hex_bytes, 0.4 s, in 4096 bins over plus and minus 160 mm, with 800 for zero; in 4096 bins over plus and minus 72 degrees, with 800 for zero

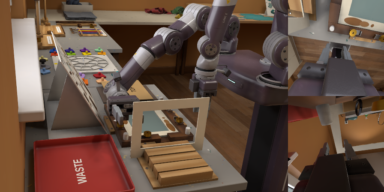R -11 432 897, 29 0 -96, 96 0 29, 50. L 221 461 1042, 1 100 0, -29 0 96, 40. Base. Camera 549, 2 37 93, 100 -6 0

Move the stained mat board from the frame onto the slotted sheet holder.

7C986993F7ED80680576F80080080080080080093C800800800
